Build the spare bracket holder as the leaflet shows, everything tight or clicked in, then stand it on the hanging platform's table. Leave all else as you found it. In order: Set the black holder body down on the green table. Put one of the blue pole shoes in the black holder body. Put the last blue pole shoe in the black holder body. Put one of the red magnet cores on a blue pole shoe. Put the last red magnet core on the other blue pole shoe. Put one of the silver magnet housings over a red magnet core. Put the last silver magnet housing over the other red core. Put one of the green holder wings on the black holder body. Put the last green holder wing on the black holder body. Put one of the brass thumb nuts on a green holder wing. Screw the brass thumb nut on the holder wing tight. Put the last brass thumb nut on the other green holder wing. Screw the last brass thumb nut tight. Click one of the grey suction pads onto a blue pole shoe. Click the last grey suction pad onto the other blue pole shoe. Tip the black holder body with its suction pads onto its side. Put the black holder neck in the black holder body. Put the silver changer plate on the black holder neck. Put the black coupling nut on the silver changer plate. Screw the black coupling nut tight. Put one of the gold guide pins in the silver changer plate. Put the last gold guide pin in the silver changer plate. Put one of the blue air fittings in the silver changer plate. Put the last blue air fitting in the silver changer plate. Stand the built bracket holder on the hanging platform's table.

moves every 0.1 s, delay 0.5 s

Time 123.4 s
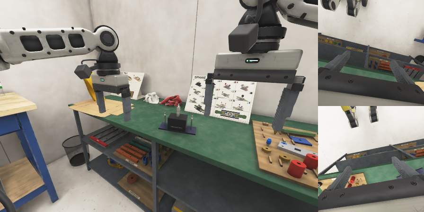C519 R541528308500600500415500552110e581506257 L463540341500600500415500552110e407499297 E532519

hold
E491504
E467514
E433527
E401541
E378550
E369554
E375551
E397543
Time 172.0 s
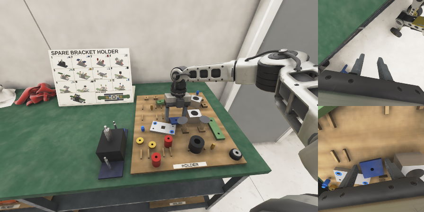C540 R519609353496598478598508520057e574533321 L376573249500600500569500428036e380530178 E480540

R498478498500497500500
R489474491501484500500
R481475482502470500500
R475479476503462500500e484486504
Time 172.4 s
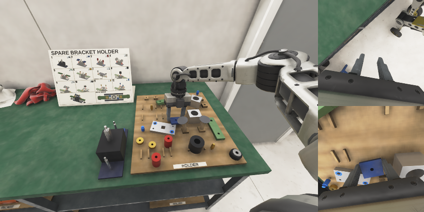C540 R519609353497598478598508520058e574533321 L376573249500600500569500428036e380530178 E480540

R472482474503458501500e481486504
R471484474502457501500
R470484474502457502500
R470484474502457502500
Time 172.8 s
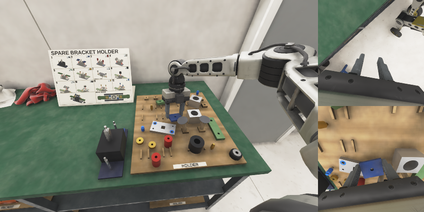C540 R513598347503598481587507549058e572528321 L376573249500600500569500428036e380530178 E480540

R470484474502457503500
R469484474501457503500
R469484474500457503500
R469485474500457503500e476490499
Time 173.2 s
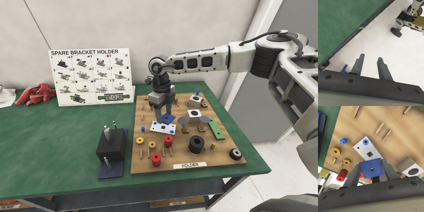C540 R502592337511599489545505589058e564523323 L376573249500600500569500428036e380530178 E480540

R469485474500457503500
R468484473499457503500
R469484472498457503500
R469484472498457503500
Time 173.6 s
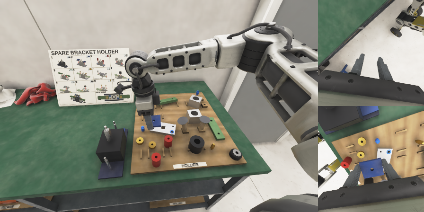C540 R488585325511599498480504598058e554520323 L376573249500600500569500428036e380530178 E480540

R469484473498457503500
R469485473497457502500
R472489474497459502500
R479501481498470501500
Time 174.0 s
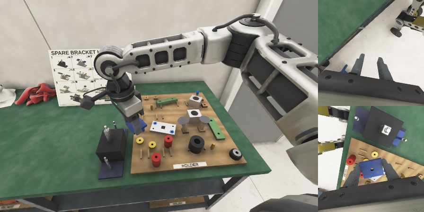C540 R475578313506600503423502564058e543517322 L376573249500600500569500428036e380530178 E480540

R487514489499483501500
R494523495500493501500
R499527498500498500500
R500525500e499508501
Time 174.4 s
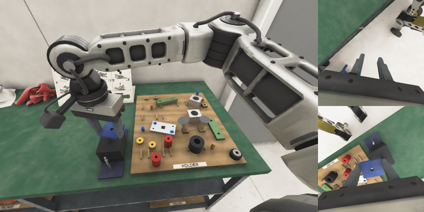C540 R461572301501600501400501505058e531517320 L376573249500600500569500428036e380530178 E480540

R500520500e500507501
R500511500e501505501
hold
hold
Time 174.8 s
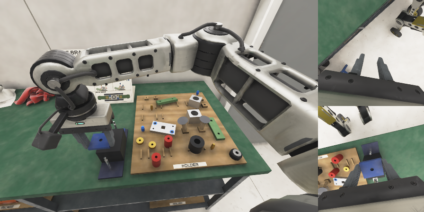C540 R458582298500600500401500488058e527522319 L376573249500600500569500428036e380530178 E480540

hold
hold
R501501493
R501504487
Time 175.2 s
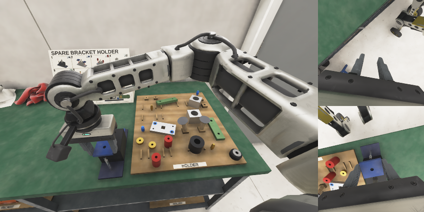C540 R458587298500600500401500489058e526524320 L376573249500600500569500428036e380530178 E480540

R501507486
R501507489
R501504494
R500501498
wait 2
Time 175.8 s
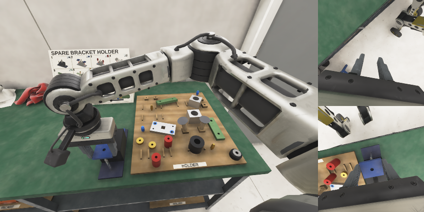C540 R458588295500600500401500489058e525525319 L376573249500600500569500428036e380530178 E480540

hold
R500501500
R500502500
R500502500
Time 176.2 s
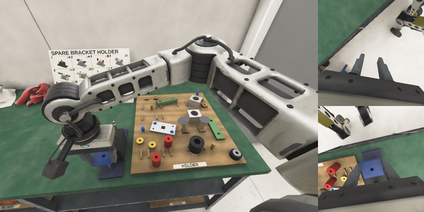C540 R458590292500600500401500489058e525525319 L376573249500600500569500428036e380530178 E480540

R500502500
R500504500
R500505500
R500505500
R500505500
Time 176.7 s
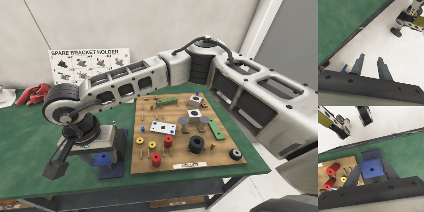C540 R458591292500600500401500489058e524526319 L376573249500600500569500428036e380530178 E480540

R500505500
R500505500
R500505500
R500504500
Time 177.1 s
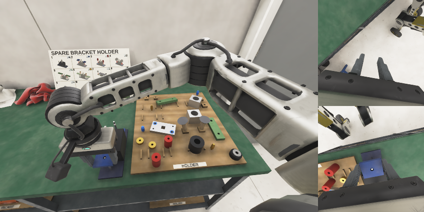C540 R458593292500600500401500489058e524527319 L376573249500600500569500428036e380530178 E480540

R500502500
hold
hold
R500509500
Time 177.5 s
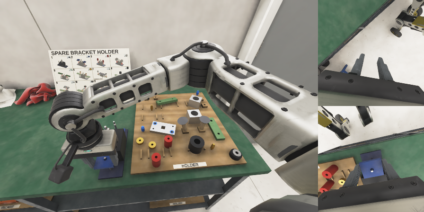C540 R458596292500600500401500489058e524528319 L376573249500600500569500428036e380530178 E480540

R500520500
R500528500
R501531500
R500524500
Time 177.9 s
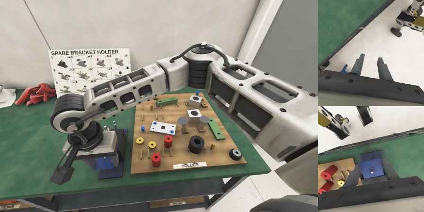C540 R458596292500600500401500489058e524529319 L376573249500600500569500428036e380530178 E480540

R500515500
R500507500
R500501500
hold
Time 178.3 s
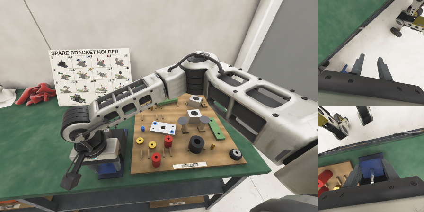C540 R458608292500600500401500489058e523535319 L376573249500600500569500428036e380530178 E480540

hold
R500501500500500500515
R500501500500500500508
hold
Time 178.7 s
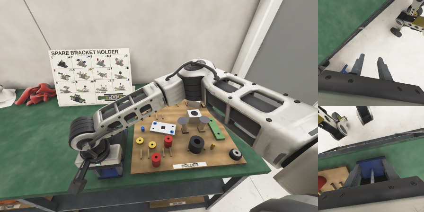C540 R458612292500600500401500489058e523537319 L376573249500600500569500428036e380530178 E480540

hold
R500494500
R500483500
R500469500
R500456500
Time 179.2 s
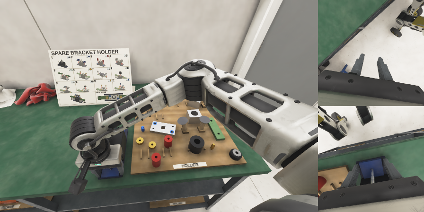C540 R458612292500600500401500489066e523537319 L376573249500600500569500428036e380530178 E480540

R506453501500505500500
R518461504500514500500
R532476507500525500500
R545492510499535500500
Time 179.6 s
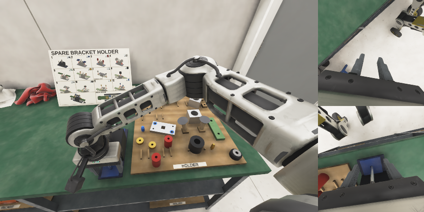C540 R458604292500600500401500489066e524533319 L376573249500600500569500428036e380530178 E480540

R553501511499541499500e553493508
R556504511500543499500
R552505510500540499500
R545508509500535500500
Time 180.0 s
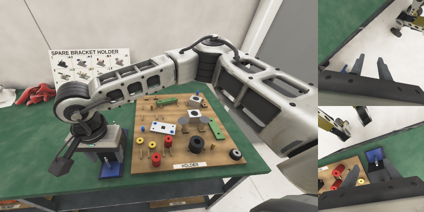C540 R466588294499600500400499510066e533524322 L376573249500600500569500428036e380530178 E480540

R531512507500525500500
R514516503500511499500
R503514501
R500508500
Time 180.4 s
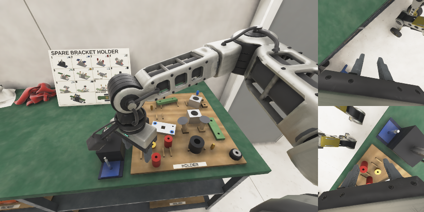C540 R492589300499600500429500571066e556522324 L376573249500600500569500428036e380530178 E480540

R500502500
hold
hold
R500507500500500500480
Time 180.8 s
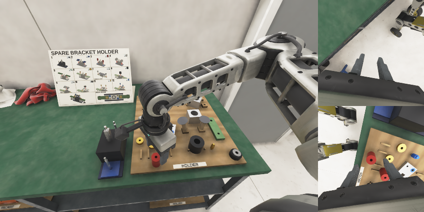C540 R498594301500600500442500581066e565525323 L376573249500600500569500428036e380530178 E480540

R500514500
R500517500
R499517500
R500516500
R500513500
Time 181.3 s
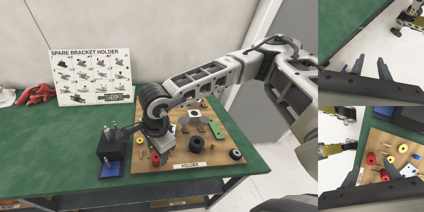C540 R498595301500600500442500581060e565526323 L376573249500600500569500428036e380530178 E480540

R500507500
hold
hold
hold
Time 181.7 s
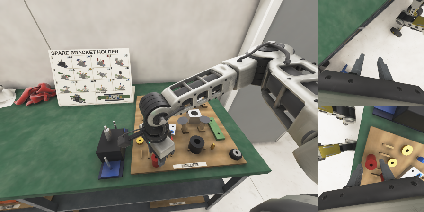C540 R497603301500600500442500581046e564531323 L376573249500600500569500428036e380530178 E480540

R500500500500500500460
R500500500500500500460
R500500500500500500469
hold
R500494500e501494500
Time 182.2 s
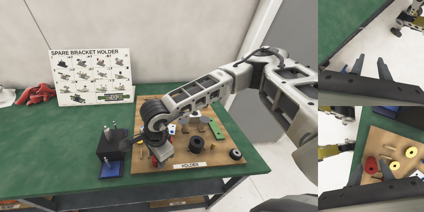C540 R498605301500600500442500581046e563532324 L376573249500600500569500428036e380530178 E480540

R500484500e500489499
R494476504500508500500e499485500
R483473511500523500500
R475476517500535500500
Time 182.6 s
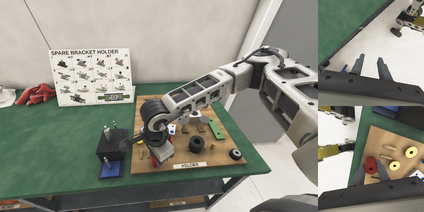C540 R498605301500600500442500581031e563532323 L376573249500600500569500428036e380530178 E480540

R471480519500541500500
R469481520500543500500
R468481520500543500500e473488499
R469482520500544500500
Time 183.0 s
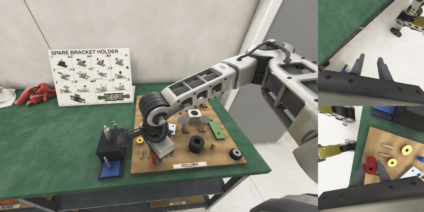C540 R496598302500600500450500587031e562526324 L376573249500600500569500428036e380530178 E480540

R469482521501544501500
R469481521501543501500
R469482520500543500500
R469482520500544500500
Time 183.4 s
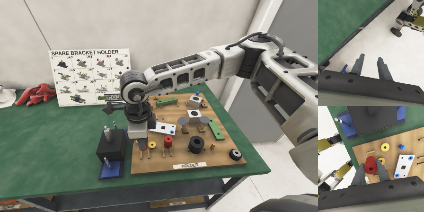C540 R483589310501600499510500599031e551523324 L376573249500600500569500428036e380531178 E480540

R469482521501544500500
R473490517501537500500
R481504512501526500500
R490514507500515500500
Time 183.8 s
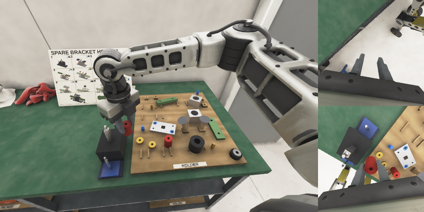C540 R469580320500600500570500571031e539518322 L376572249500600500569500428036e380530178 E480540

R497519503
R500515501
R500507500
hold
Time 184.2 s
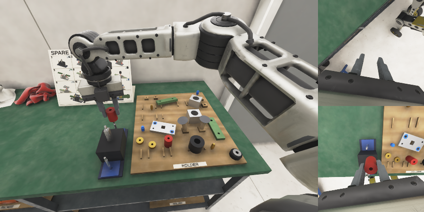C540 R455576328500600500599500516031e527517319 L376572249500600500569500428036e380530178 E480540

hold
R500501505
R500503510
R499506509
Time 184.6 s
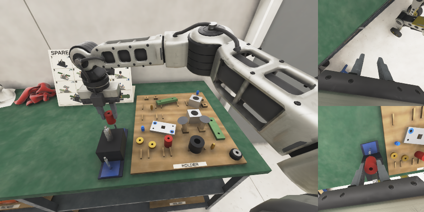C540 R455582329500600500599500511031e526520319 L376572249500600500569500428036e380530178 E480540

R499506506
R500503504
hold
hold
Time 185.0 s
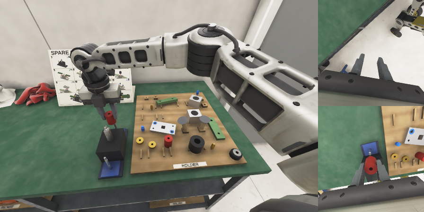C540 R454583331500600500599500511031e525521319 L376572249500600500569500428036e380530178 E480540

hold
R500500500
R500501500
R500502499
